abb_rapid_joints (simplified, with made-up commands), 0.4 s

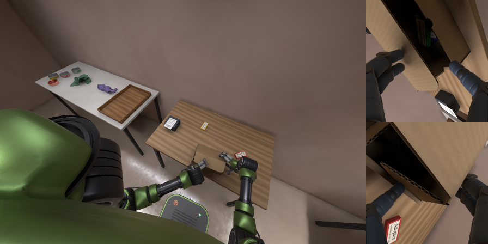R joints -1 -4 94 3 -82 -60, 503 -125 130, 41 60 -69, 29 63 72, 69, tips 0 -43 145, 12 42 147, -12 43 146. L joints -46 -18 109 -21 -91 9, 394 29 158, 72 -20 -67, -44 62 -65, 69, tips 0 44 145, 12 -42 146, -12 -43 147. Torso joints 809. Base. Camera 99 29 1007, 55 23 -80, 39 -92 0
T_ROB_R: MoveAbsJ [-0.9,-4.4,93.9,3.2,-82.1,-59.8], v10, fine, tool0;
T_ROB_R: g_MoveTo 68.7;
T_ROB_R: Set_thumb [0.0,-43.4,145.4];
T_ROB_R: Set_index [11.5,42.1,146.6];
T_ROB_R: Set_middle [-11.5,42.7,146.4];
T_ROB_L: MoveAbsJ [-46.1,-17.6,109.0,-21.4,-90.8,9.1], v10, fine, tool0;
T_ROB_L: g_MoveTo 69.0;
T_ROB_L: Set_thumb [0.0,43.6,145.4];
T_ROB_L: Set_index [11.5,-42.3,146.5];
T_ROB_L: Set_middle [-11.5,-42.6,146.6];
Set_torso [809.4];
Set_base [0.0,0.0,0.0];

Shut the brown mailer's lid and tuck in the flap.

T_ROB_R: MoveAbsJ [-0.9,-4.4,93.3,3.4,-81.5,-60.0], v10, fine, tool0;
T_ROB_R: g_MoveTo 79.0;
T_ROB_R: Set_thumb [0.0,-54.4,145.4];
T_ROB_R: Set_index [11.5,41.4,145.8];
T_ROB_R: Set_middle [-11.5,43.5,146.4];
T_ROB_L: MoveAbsJ [-54.5,-12.4,102.9,-17.8,-87.8,23.1], v200, fine, tool0;
T_ROB_L: g_MoveTo 69.2;
T_ROB_L: Set_index [11.5,-42.4,146.6];
T_ROB_L: Set_middle [-11.5,-42.4,146.6];
Set_base [-0.1,0.0,0.0];
